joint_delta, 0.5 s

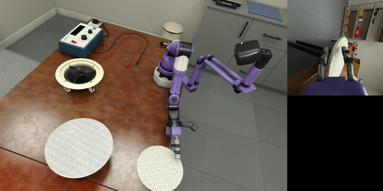R joints -58 51 110 -11 -43 -102, 223 426 8, 35 81 -47, 19 43 88, 38. Camera 605 637 757, -41 -55 -73, -87 47 13

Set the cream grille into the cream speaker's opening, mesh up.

R501502498493481506500
